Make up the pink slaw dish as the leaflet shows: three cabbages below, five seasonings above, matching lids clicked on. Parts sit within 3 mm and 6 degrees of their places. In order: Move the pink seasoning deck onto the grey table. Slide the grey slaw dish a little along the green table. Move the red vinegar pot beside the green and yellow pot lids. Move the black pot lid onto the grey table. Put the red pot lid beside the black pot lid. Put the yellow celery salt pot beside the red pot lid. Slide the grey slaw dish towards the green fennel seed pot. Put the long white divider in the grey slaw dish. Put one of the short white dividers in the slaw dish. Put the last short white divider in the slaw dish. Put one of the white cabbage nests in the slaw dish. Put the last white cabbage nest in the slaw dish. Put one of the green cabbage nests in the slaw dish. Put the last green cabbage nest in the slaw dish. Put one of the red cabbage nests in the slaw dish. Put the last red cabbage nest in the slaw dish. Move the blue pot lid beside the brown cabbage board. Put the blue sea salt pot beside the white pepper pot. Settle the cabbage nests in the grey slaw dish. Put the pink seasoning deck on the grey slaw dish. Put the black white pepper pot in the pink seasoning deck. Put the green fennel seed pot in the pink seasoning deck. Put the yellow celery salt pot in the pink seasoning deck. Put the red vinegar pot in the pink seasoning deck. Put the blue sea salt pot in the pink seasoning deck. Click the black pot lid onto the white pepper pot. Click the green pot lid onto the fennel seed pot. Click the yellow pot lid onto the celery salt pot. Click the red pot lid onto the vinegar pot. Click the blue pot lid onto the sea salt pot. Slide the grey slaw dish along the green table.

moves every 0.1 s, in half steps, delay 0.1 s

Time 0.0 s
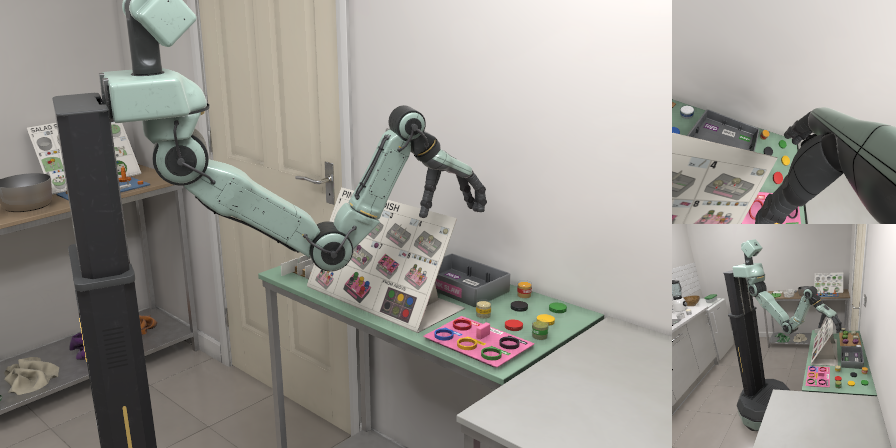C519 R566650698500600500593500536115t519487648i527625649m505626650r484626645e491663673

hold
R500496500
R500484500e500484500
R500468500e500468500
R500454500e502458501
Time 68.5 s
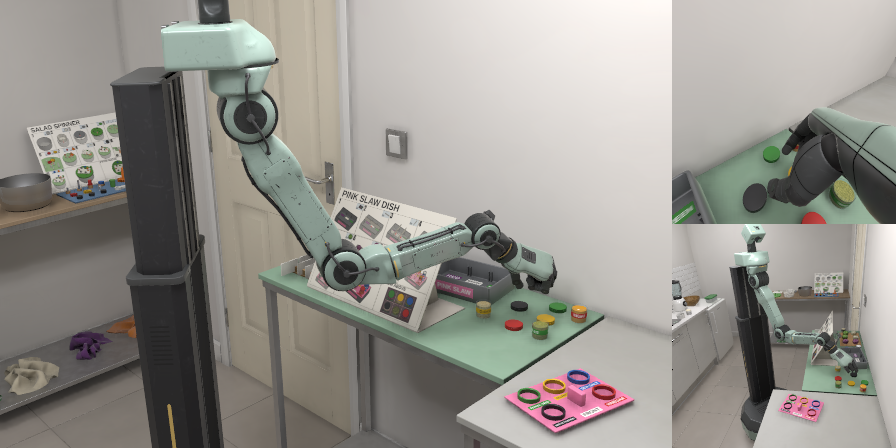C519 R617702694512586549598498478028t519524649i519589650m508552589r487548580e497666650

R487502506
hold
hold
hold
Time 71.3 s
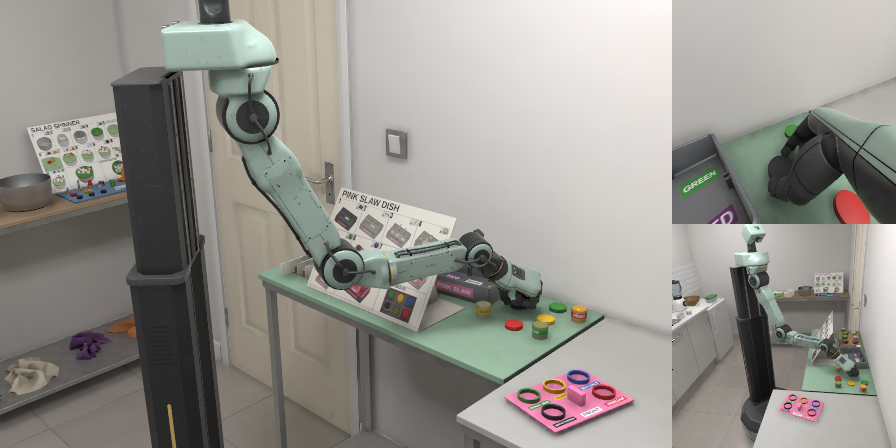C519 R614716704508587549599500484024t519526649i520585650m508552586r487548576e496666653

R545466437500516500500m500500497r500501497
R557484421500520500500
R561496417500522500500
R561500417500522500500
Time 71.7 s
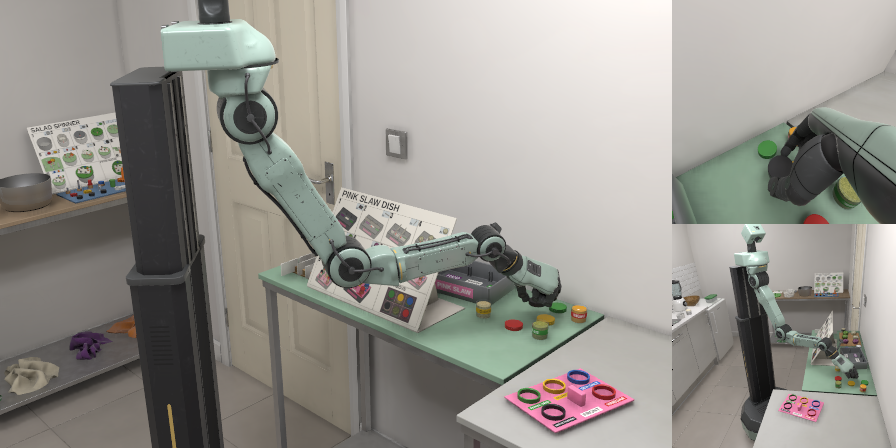C519 R624710690514587548596500472024t520526649i520585650m508552583r487549573e501664650

R561498417500524498500
R560498415498524500500
R560502417498522500500
R557510423498520498500t501506499
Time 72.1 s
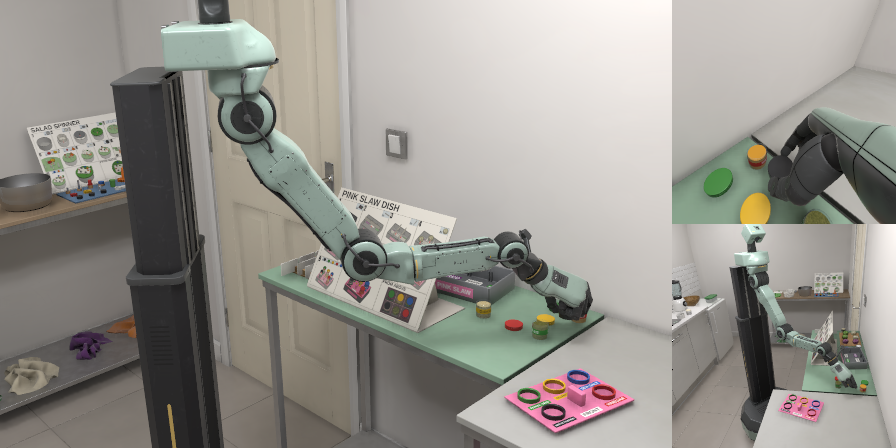C519 R638710671522587545590500456024t520526648i520585650m508552582r487549573e510659647

R547518434498518498500i500494499m500501499r500500499
R530524460498512500500m500501498
R510530483r500501498
R501530496
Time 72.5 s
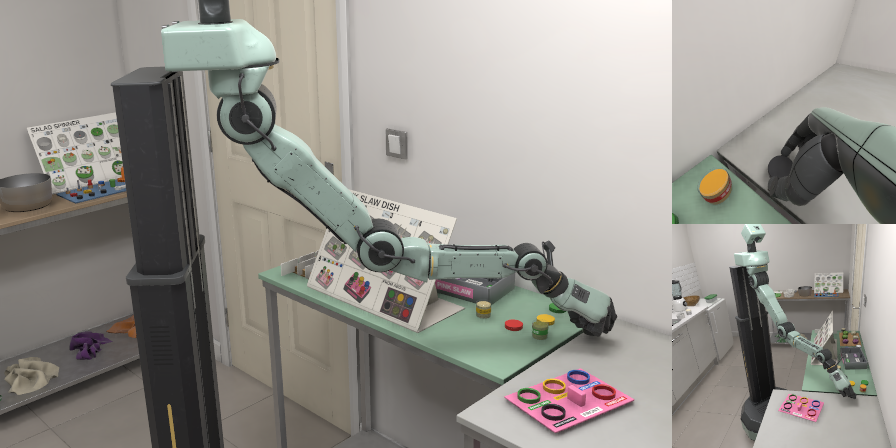C519 R647715658526587542585500447024t520526648i520585650m508553581r487549572e519652643

R500526500i500495499
R500514502t501505500r500500501
Rm500500501
hold
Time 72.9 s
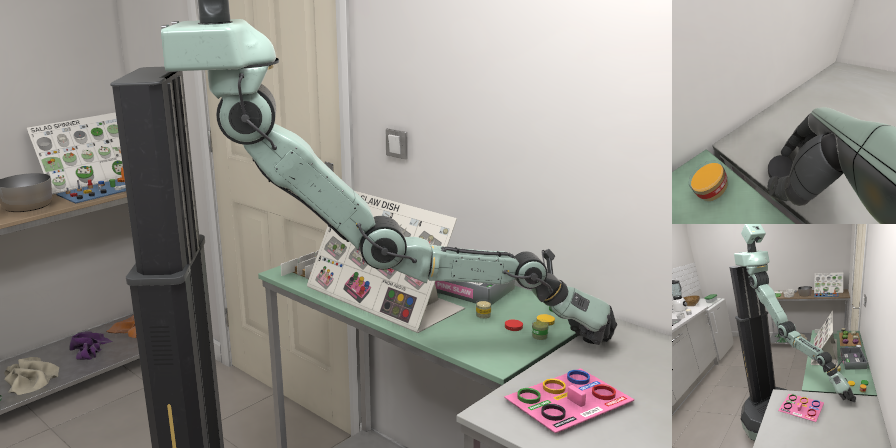C519 R647719658527587542584500446024t520526649i520585650m508553581r487550572e521650643

hold
R500500500t500504499i500496499
Rt500501500i500499500
Rt500499500i500501500
hold
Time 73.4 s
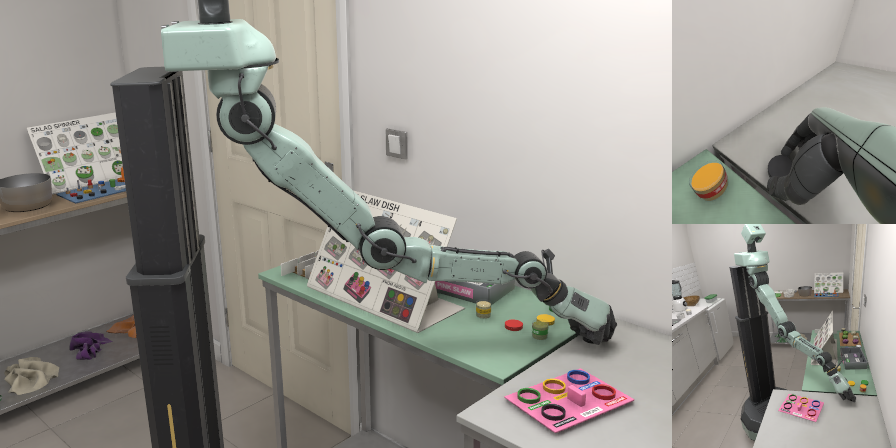C519 R647719658527587542584500446024t521526649i520585650m508553581r487550572e521651643

Rt500499500i500501500
Rt500499500i500501500
Rt500496500i500503500
R502494500t500495500i500504500
R500474500t500495500i500503500
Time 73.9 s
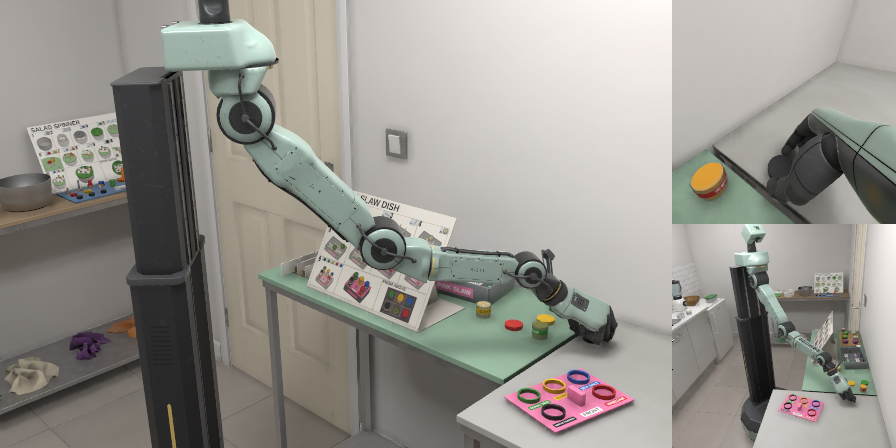C519 R647719658527587542584500446029t521523649i520589650m508553581r487550572e521651643

R498454502500498500500t500498500m500499503r500499503
R487442504498490500500t499501500m500499505r500499505
R477440507494480499500m500500506r500499505
R468462510490472501500m500500505r500499504
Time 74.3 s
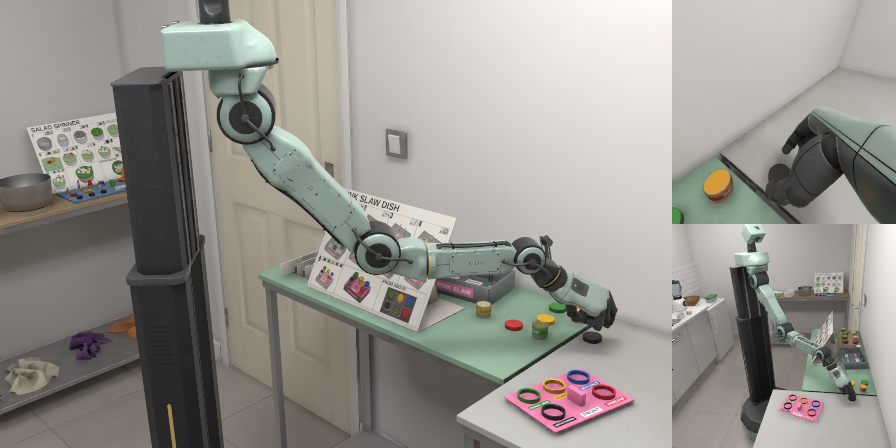C519 R645708659525587541587498451032t520520649i519591650m508552585r487549576e518653643

R464486513490466501500
R462496515490464501500r500500502
R462496515490466501500r500500501
R462496515490466501500
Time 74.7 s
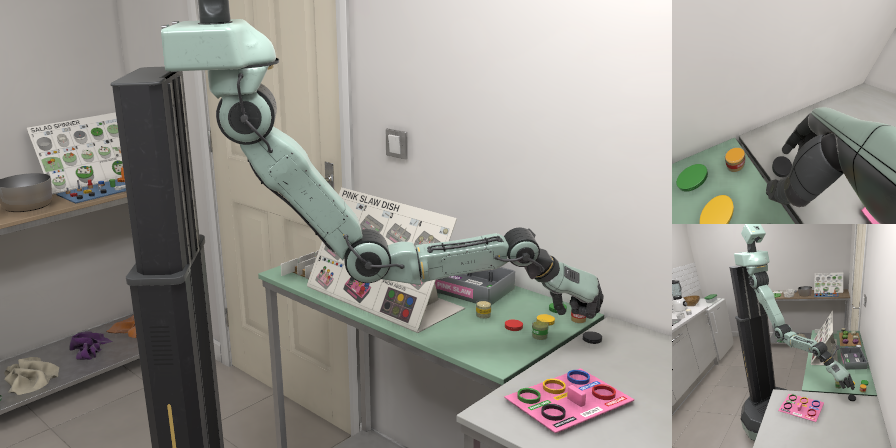C519 R637705662515591538596495474031t520521649i520591650m508552589r487549579e512657642

R460496515490464501500
R460494513490464503500
R462496513490466503500
R462496515490466501500
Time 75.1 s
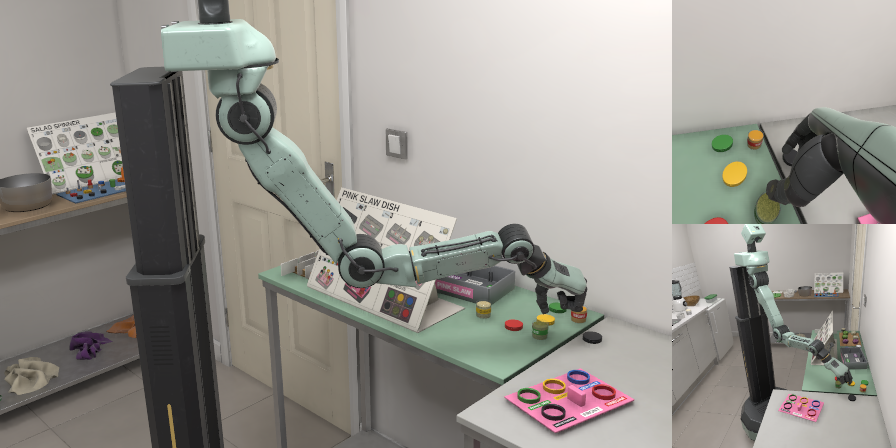C519 R627704665505594533600494500031t520521649i520591650m508552589r487548580e509660641

R462496515490464501500
R462494515490464501500
R460496515490466503500
R460498515490466503500
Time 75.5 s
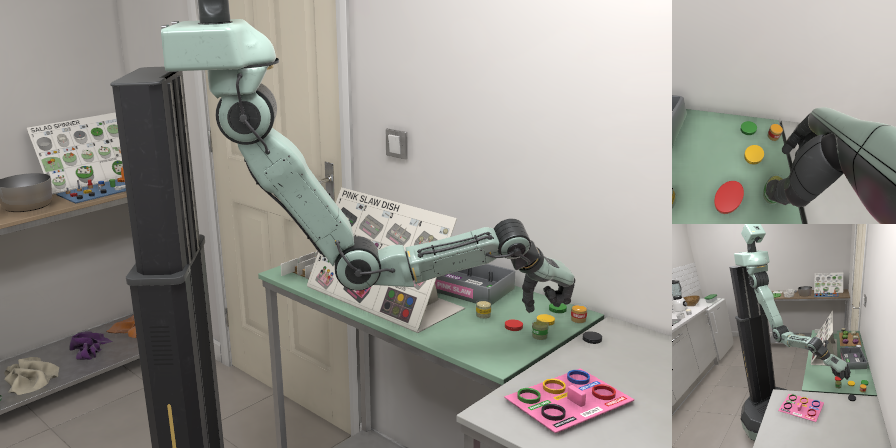C519 R618703668498597525596495527031t520521649i520591650m508552589r487548580e507661640

R462496515490466501500
R468496514492472501500
R476496511494478501500
R487498506496488501500
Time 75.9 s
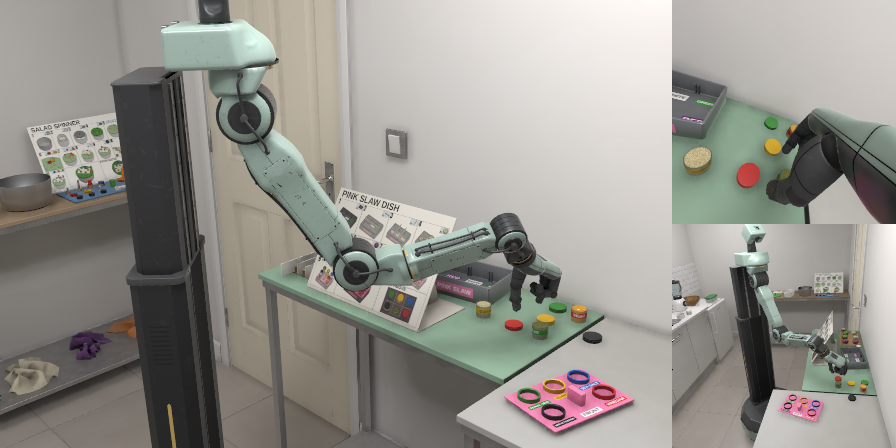C519 R610702671493598516587498549031t520521649i520591650m508552589r487548580e506662641

hold
hold
hold
hold
hold
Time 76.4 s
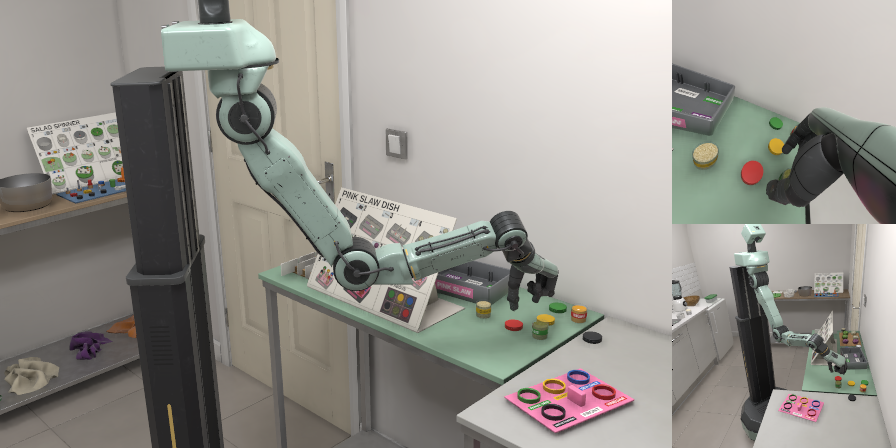C519 R609702671492599515586500551031t520521649i520591650m508552589r487548580e506662641

hold
R493514509
R487528520
R482542528
R482550530
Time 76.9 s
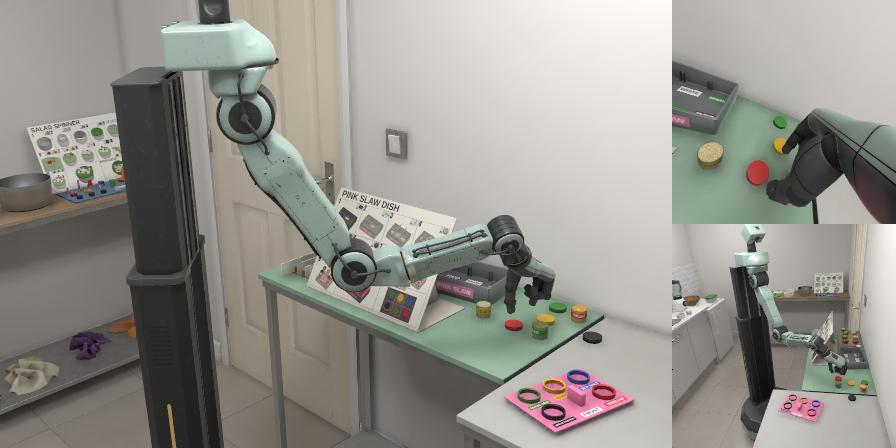C519 R608706674492599515586500551031t520521649i520591650m508552589r487548580e505663642

R485548522
R492542513500500500500
R495538505
R498530502
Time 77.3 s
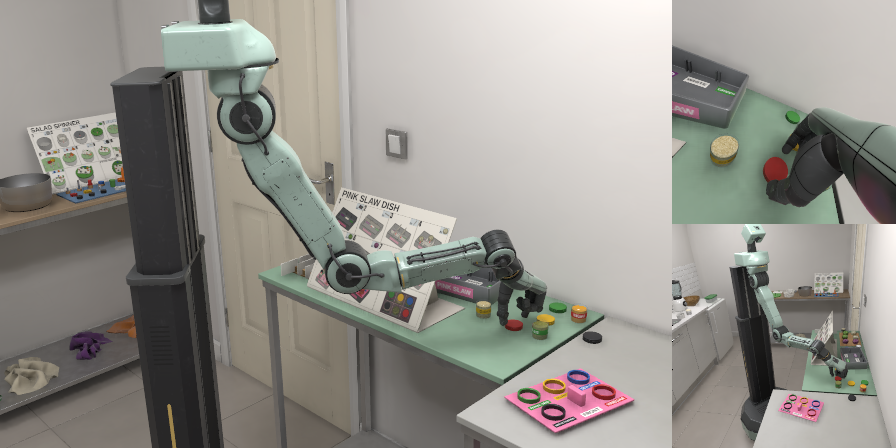C519 R605716678491599515586500552031t520521649i520591650m508552589r487548580e501664644

R500516502
R500504500
hold
hold
Rt500502500i500498500
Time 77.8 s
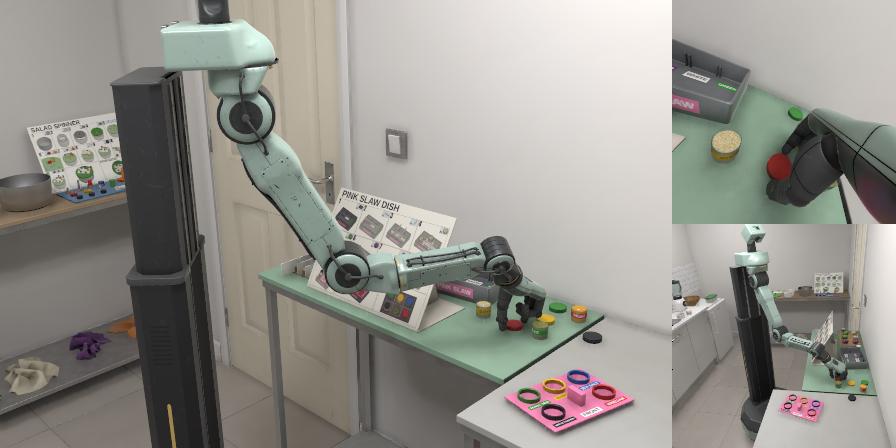C519 R605719678491599515586500551032t520521649i520591650m508552589r487548580e501665644

Rt500506500i500495500
Ri500495500
Ri500495500
Rt499505500i500495500
Rt500501500i500499500
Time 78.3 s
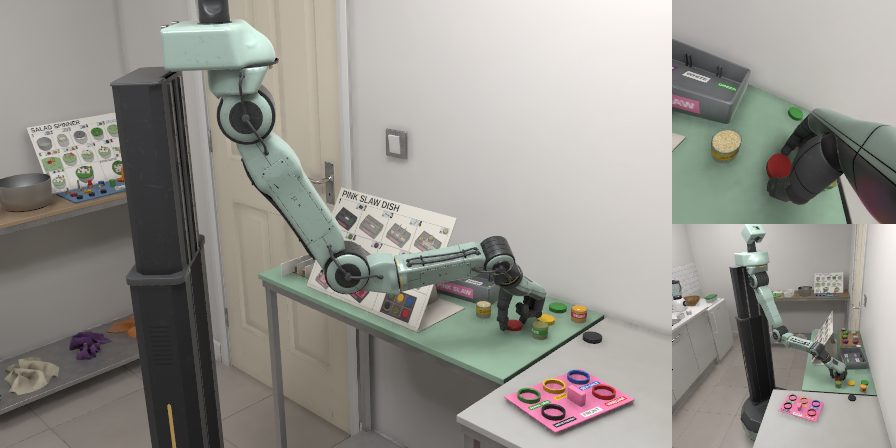C519 R605719678491599515586500551025t520525649i520586650m508552589r487548580e501665644

Rt499505499i500496499m500500499r500500499
Rt500506499i501495499m500500496r500500496
R500498500t500507499i501494499
R500478500m500500496r500500496
R504454497t500507499i500494499m500500496r500500497
R514428486500508500500r500501497
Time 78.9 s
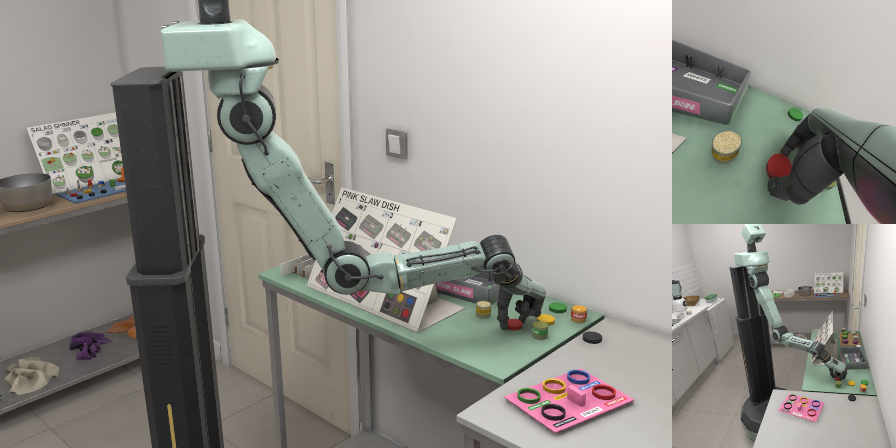C519 R605716678491599515586500551024t520526649i520585650m508552584r487549575e501665644

R526420473500516500500m500500497r500501497
R544448455500524502500
R558484441500532502500
R563508434500534500500
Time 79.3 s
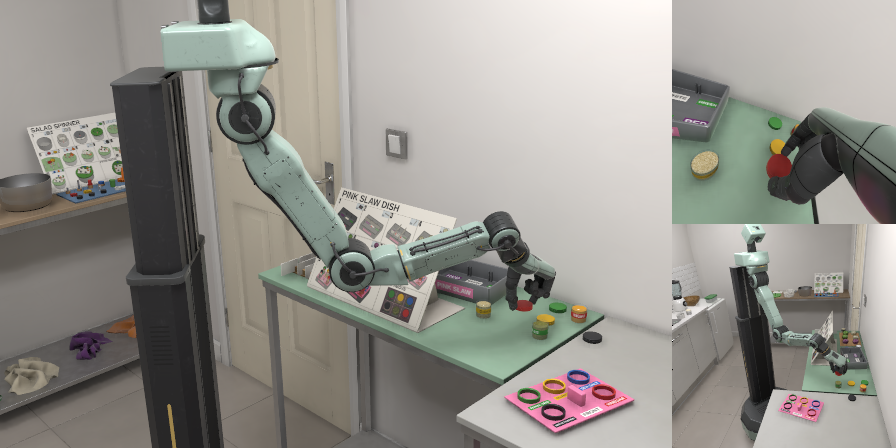C519 R611703672493599515591500541024t520526649i520585650m508552581r487550572e505662642

R563518434500534498500
R561524436500536498500
R561526436498536500500
R559530439498532500500
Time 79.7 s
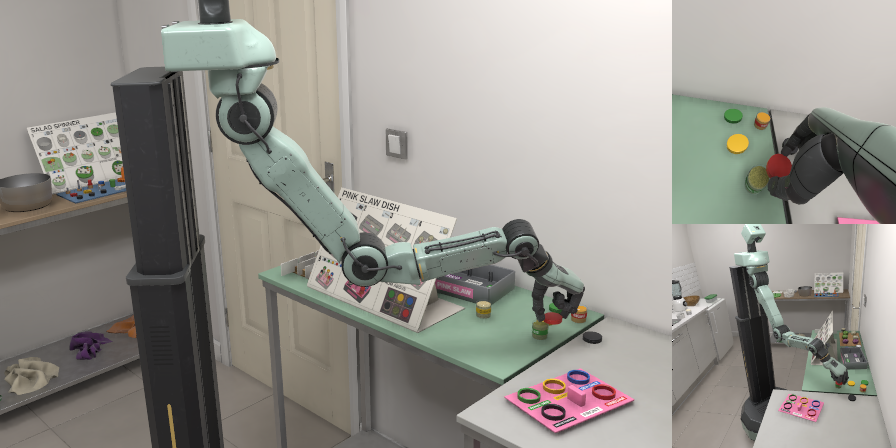C519 R625706658497598518599501515024t520526649i520585650m508552581r487550571e512658639

R551536448498528498500
R531538468498516498500
R512536487
R503530496
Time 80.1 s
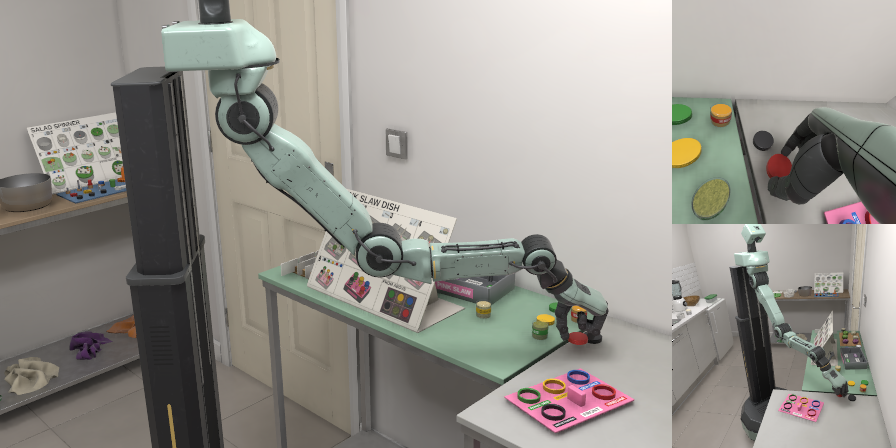C519 R635714647499598518600502496024t520526649i520585650m508552581r487550571e519652637

R498524500
R500514500
R500506500500502498500
hold
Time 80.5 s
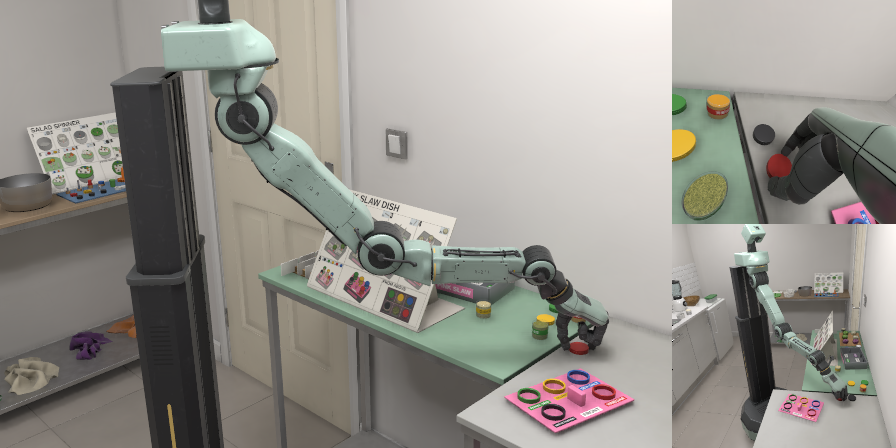C519 R636719646500598517600501496024t520526649i520585650m508552581r487550571e520651637

hold
Rt501505499i501496499
R500498500t500502500i500499500
Rt500499500i500501500
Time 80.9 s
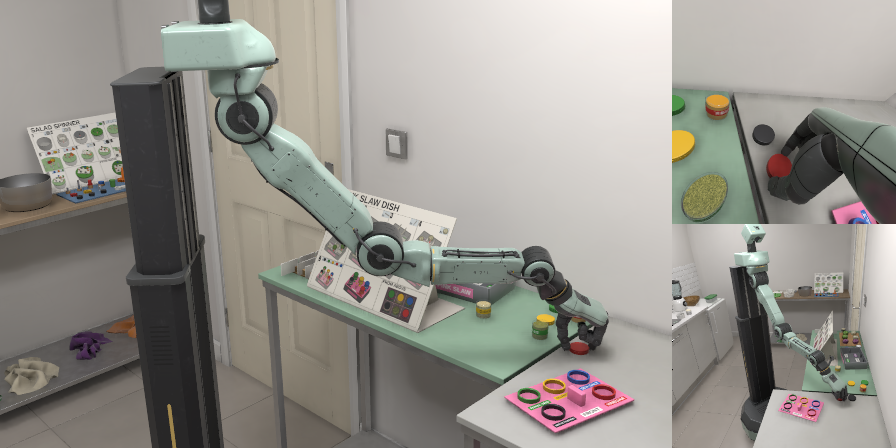C519 R636719646501598518600500495024t520526649i520585650m508552581r487550571e520652637

hold
Rt500499500i500501500
Rt500499500
Rt500497500i500503500
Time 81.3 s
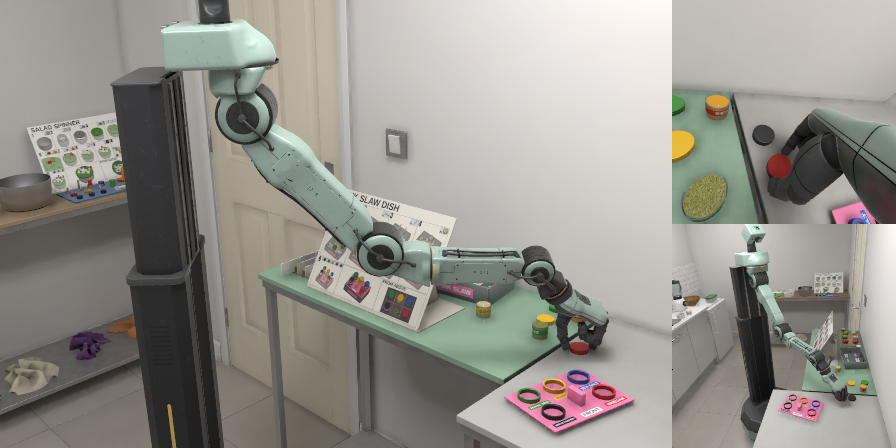C519 R636719646501598518600500495026t520525649i519587650m508552581r487550571e520652637

R500496500t500496500i500504500
R500476500i500503500m500500503r500499503
R496454503500498500500m500500506r500499505
R479438519504494501500m500500507r500499506
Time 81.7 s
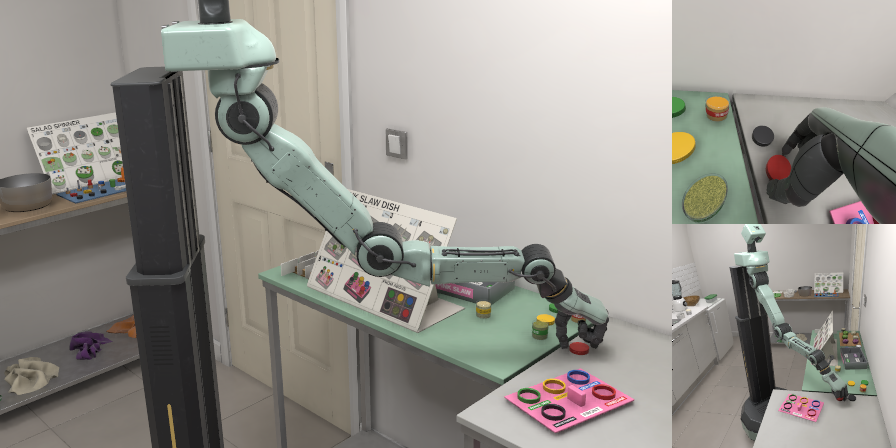C519 R636717646501598518600500495031t519522649i519591650m508552581r487549572e519652637

R459438537510488503500r500500505
R441458553514484504500m500500503
R429478563518480504500t500501500
R424488571520478505500r500500501
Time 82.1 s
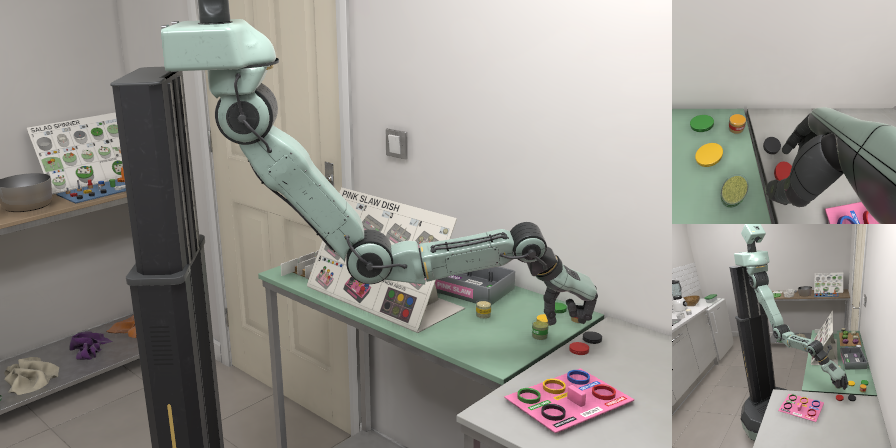C519 R627704654499597523600501503032t519521649i519591650m508552588r487548579e512657638

R422488570520478505500
R422490570520478505500
R424490571520478505500
R424490569520478505500
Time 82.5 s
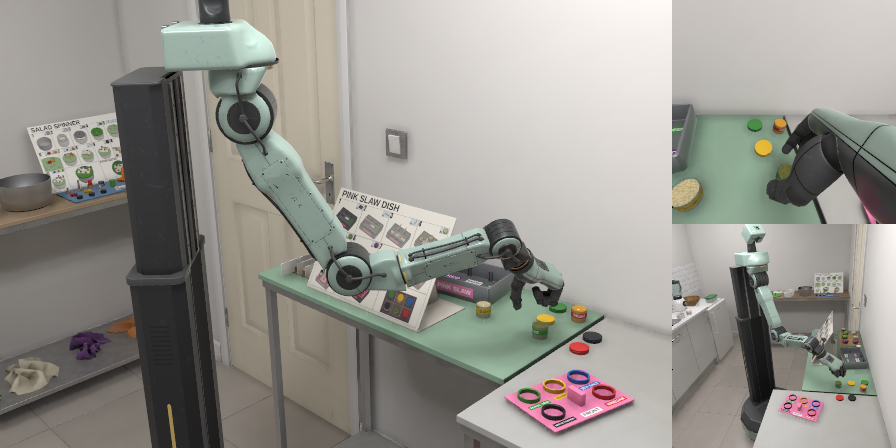C519 R610701670492593536598501519031t520522649i520591650m508552589r487548580e501665640

R429490565520478505500
R442492553516482504500
R461496537509488505500
R481498520506494503500
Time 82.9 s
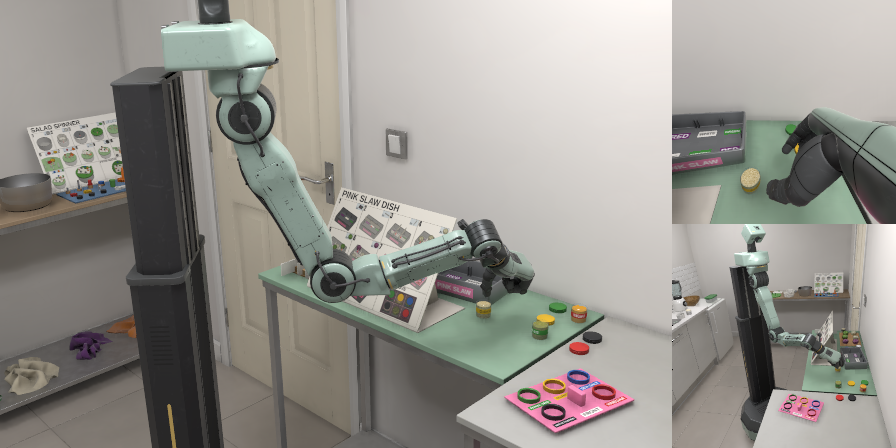C519 R595699684485588545594499533031t520522649i520591650m508552589r487548580e492669641

R495500505
hold
hold
hold
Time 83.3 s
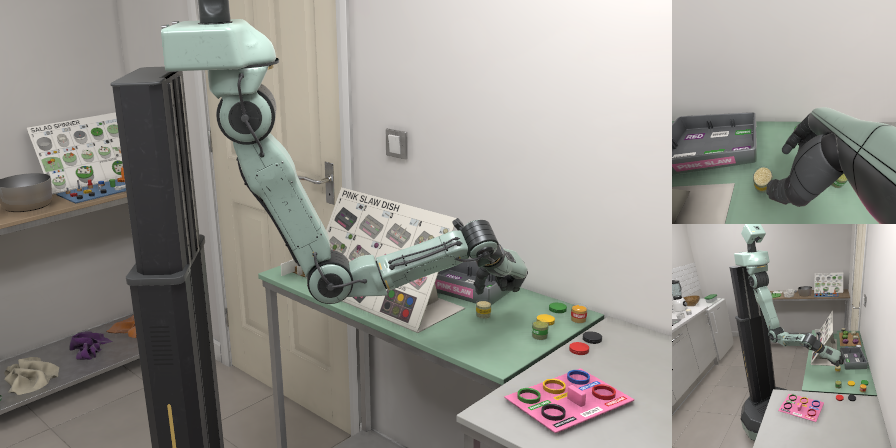C519 R592699686483587546593500536031t520522649i520591650m508552589r487548580e491669642

hold
hold
R494510511t500503500i500496500
R491524523t500507499i500494499r500500499
R488538531t500502500i500499500r499500500
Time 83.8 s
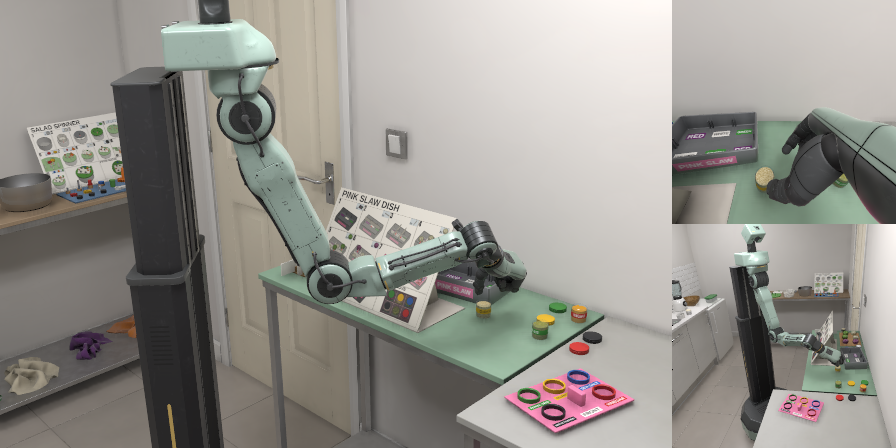C519 R591701689482587547593500536027t520524649i520588650m508552589r487548580e490670642

R486544532500500502500t500503500i500497500r499500500
R489544525t500499500i500500501r500500501
R494540515i500499500
R497534508
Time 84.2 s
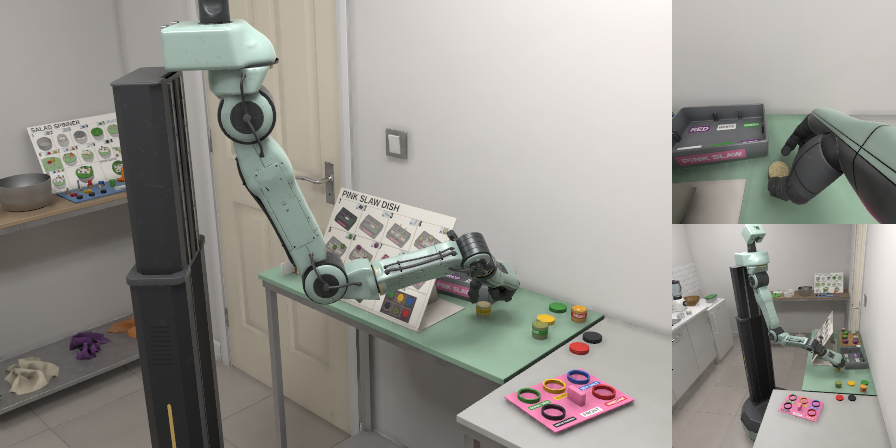C519 R589710694481587546593501536025t520526649i520587650m508552589r486548580e488670644

R500528502
R500516500
hold
R500500498
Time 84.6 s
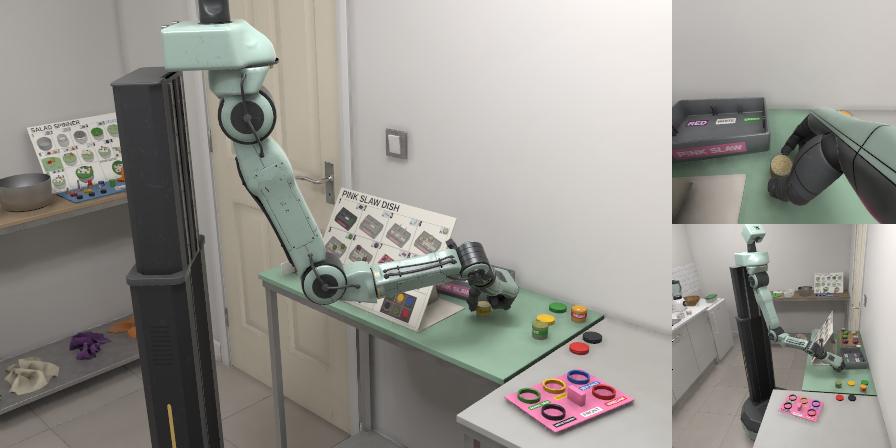C519 R589715695481587547593501536025t520525649i520587650m508552589r487548580e487671644

hold
Rt500502500i500498500
Rt500505500i500495500
hold
Rt500505500i500495500
Rt500500499i500499500
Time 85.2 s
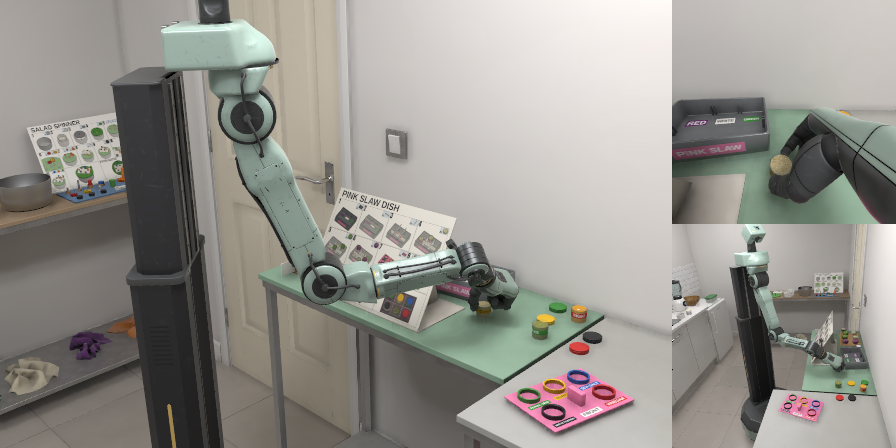C519 R589715695482587547593501536020t520529649i520583650m508552589r487548580e487671644

Rt500504499i500495499m500500499r500500499
Rt500507498i501492498m500500496r500500496
hold
R500496500t501507499m500500496r500500496
R500476498m500500496r500500497
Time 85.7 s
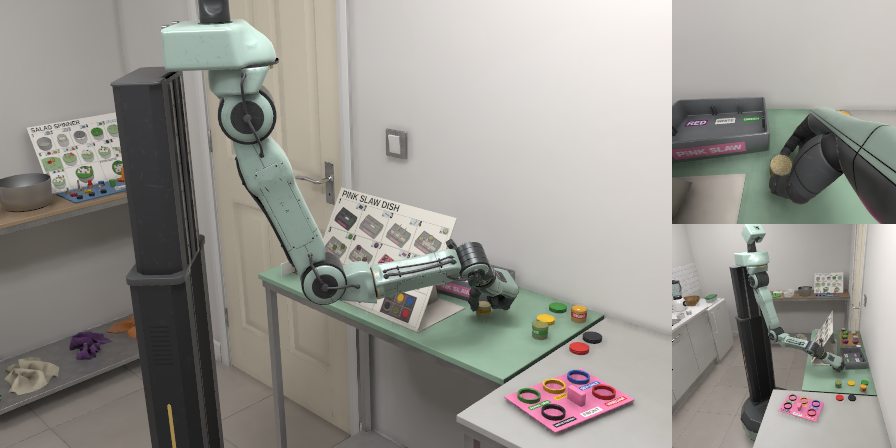C519 R589715695482587547593501536018t519530648i520582650m508552586r487549577e487671644

R504456488500502500500m500500496r500500497
R512456457500508500500m500500496r500500497
R522468424500512500500m500500496r500501497
R529484407502516500500
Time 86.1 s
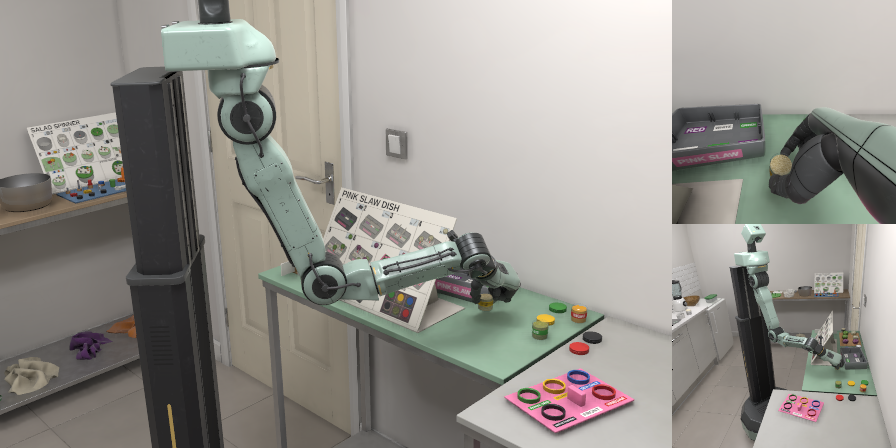C519 R590708690483587547594500533018t520530648i520582650m508552581r487549573e488671643

R533496402500518500500m500501497r500501497
R539500402500518500500
R545500405500518500500m500501498r500501497
R550500410498518500500
